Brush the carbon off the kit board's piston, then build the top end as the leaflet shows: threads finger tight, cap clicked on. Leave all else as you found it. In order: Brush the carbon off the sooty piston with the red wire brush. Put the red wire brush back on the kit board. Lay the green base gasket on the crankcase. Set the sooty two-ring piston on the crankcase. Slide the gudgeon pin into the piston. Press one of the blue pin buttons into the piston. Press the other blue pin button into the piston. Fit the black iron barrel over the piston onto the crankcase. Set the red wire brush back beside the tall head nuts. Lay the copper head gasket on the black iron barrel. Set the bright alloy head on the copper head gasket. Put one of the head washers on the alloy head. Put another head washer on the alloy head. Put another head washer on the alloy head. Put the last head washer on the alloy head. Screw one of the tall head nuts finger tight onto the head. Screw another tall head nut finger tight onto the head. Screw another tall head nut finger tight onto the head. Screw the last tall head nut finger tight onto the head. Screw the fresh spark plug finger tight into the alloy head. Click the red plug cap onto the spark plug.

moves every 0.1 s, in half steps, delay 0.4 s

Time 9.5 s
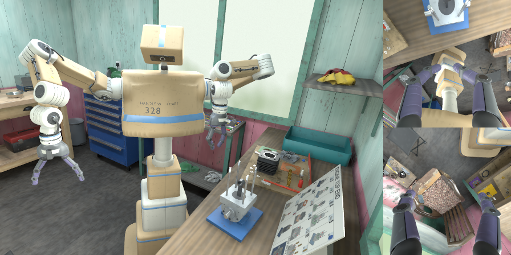C521 R392621415500600500597500523126t500426646i500574647e368521457 L535602460500600501428501430024t500521646i500480647e578522490

L531510513498462499500e517496519
L531510513500462500500e515496518
L531510513500462500500e520504516
L531508513500464500500
L533510514500464500500
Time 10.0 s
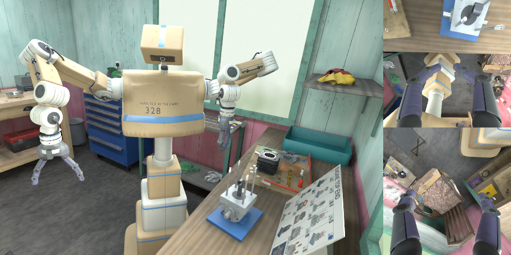C521 R392621415500600500597500523126t500426646i500574647e368521457 L543604463500600500453500411024t500521646i500480647e583519496

L534510512500462500500
L532508511500464500500
L530510512500464500500
L531512513500462500500
L531512513500462500500
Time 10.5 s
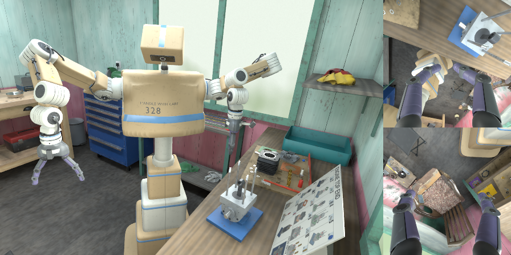C521 R392621415500600500597500523126t500426646i500574647e368521457 L552608466500600500491500400024t500521646i500480647e589520501

L531514513500464500500
L530516512501464498500
L530518511501462498500e513512511
L530518511500462500500e514512514
L530516512498464499500
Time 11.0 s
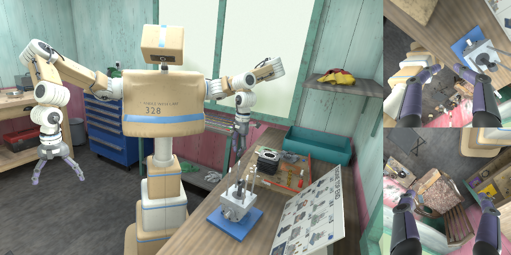C521 R392621415500600500597500523126t500426646i500574647e368521457 L561612468499600500526500403024t500521646i500480647e595524506

L531518513498464499500
L531520513500462500500
L532518511500462500500
L530518512500464500500
L530518512500464500500
